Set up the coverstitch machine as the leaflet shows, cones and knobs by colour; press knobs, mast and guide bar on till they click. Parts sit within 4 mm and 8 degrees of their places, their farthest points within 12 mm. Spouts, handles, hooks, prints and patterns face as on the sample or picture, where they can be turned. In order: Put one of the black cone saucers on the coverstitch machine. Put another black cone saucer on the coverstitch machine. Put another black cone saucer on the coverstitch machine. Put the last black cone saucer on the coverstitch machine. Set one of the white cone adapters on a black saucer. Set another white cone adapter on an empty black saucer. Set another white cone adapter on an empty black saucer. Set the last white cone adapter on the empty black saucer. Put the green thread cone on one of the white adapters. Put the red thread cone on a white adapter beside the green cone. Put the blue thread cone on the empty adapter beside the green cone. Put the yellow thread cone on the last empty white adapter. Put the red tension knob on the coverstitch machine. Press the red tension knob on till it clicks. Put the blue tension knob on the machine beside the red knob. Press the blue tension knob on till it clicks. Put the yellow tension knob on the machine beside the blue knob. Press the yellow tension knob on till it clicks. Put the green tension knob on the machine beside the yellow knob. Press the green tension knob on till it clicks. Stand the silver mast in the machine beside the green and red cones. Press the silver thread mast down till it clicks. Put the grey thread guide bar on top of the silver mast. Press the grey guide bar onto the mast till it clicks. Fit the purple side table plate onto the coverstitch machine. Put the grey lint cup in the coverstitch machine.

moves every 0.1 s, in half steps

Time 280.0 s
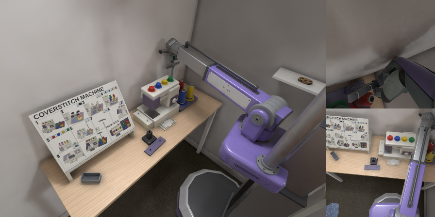C542 R530656559518598499513498599008t514527622i515566623m507533571r492529564l483531557e535608512

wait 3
R503496498
hold
hold
R502498499
hold
Rt502508498i501495499r499500499l500500501
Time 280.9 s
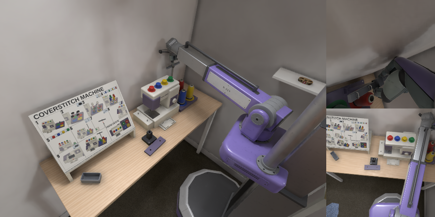C542 R530656559518598499513498599008t514527622i515566623m507533571r492529564l483531557e535608511

R502500499t500503500i500498500r500500499
R502502499t500499500i500499500r501500500l501500500
Ri499500500r501500500l501500500
Rt500499500
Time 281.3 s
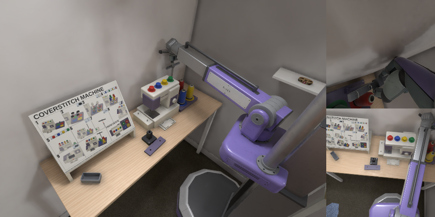C542 R530657559518598499513498599010t514525622i515568623m507533571r493529564l483531557e535609511

Rt500499500i500501500r499500500
Rt500497500i500503500
Rt500494499i500507500m500501503r499500503l500500502
Rt501496500i500506500r499501505l499500505
R502492499t501499500i500503500m500500508r499501505l499501510
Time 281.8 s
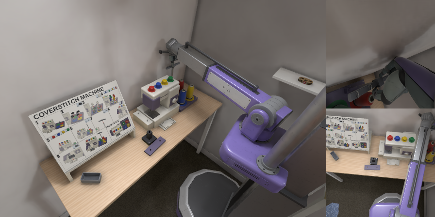C542 R530657559518598499513498599018t514520622i515573623m507533573r492529567l483531559e535609511

R502484499t501501500m499501506l500500506
R502472493m499500508r500500506
R500464484496502501500m499501506r500500505l501500505
R497472470490502500500m500501505
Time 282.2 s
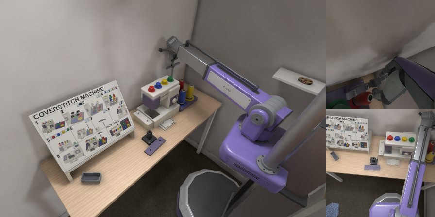C542 R529652558518598498514499599017t515521622i515574623m506533582r492530574l482531565e535605511

R495488458484500502500m500501503r500501503
R497504467m500501502l500501502
R500514484493500501500m500501502r499501501
R502522496
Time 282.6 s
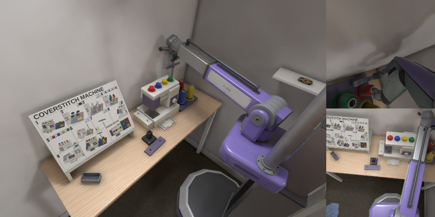C542 R529652552517598492514506599018t515521622i515574623m506535585r492531578l482531569e535603509

R502526499m500502502l500501501
R502530499l500501502
R502532499i501498500
hold
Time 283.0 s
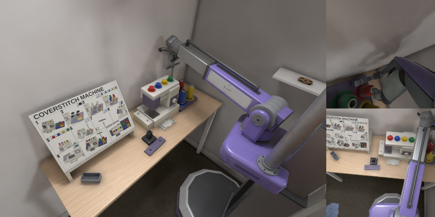C542 R528652552518598494514504599019t515521622i514575623m506536587r491531578l482532570e534604508

R503528500
R503508500i502497500
R503484500i502496500
R504478502
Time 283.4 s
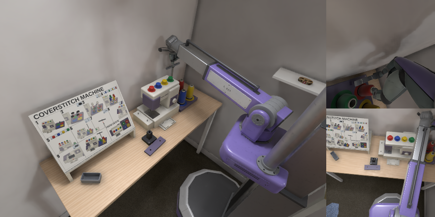C542 R529652552518598492514505599019t515521622i515574623m506537587r491531579l482532570e535603508

Ri500498500
Ri499501500
hold
hold
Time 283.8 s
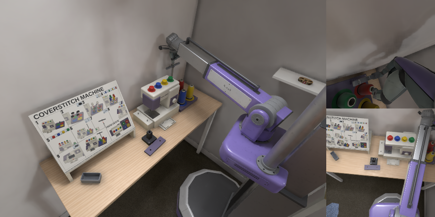C542 R529650552518598490514507599018t515521622i515573623m506537587r491531579l482532570e535601509

R499484493t501497500i500504500
R495470481500496500500t500494500i500507500
R487468454502492499500t500490500i500510500
R480476429502488499500t500491500i500509500
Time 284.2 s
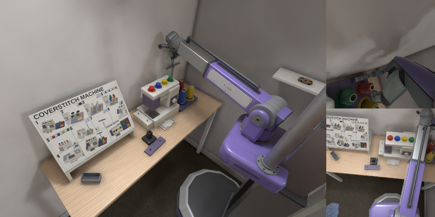C542 R527645547518598492511507599030t515514622i515581623m506537587r491531579l482532570e534597505

R474484406503484498500
R469490392502482496500
R467492386500482497500
R465494385500482497500
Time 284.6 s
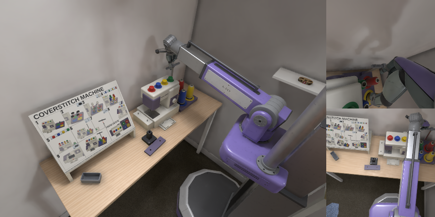C542 R521643526521598495499505600036t515510622i515585623m506537587r491531579l482532570e532596486

R465494385500482497500
R467496386500482497500
R468498388500482500500
R468502385500482500500
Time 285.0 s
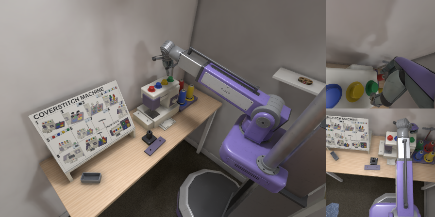C542 R514643504523597500487503599036t515510622i515585623m506537587r491531579l482532570e530597465

R468504385502482499500
R467508386500482497500
R467510386500480497500
R467514386500480497500
